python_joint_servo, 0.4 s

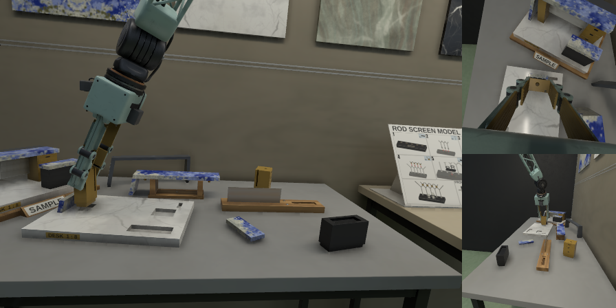R joints 37 59 80 31 23 -58, 897 -575 955, 40 -5 -92, -11 -99 0, 49. Torso joints 266. Camera 627 94 1151, -12 -97 -19, -99 11 7
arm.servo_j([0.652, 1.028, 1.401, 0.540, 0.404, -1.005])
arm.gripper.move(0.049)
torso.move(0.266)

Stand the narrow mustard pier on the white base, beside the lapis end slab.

arm.servo_j([0.655, 1.033, 1.407, 0.569, 0.391, -1.034])
arm.gripper.move(0.036)
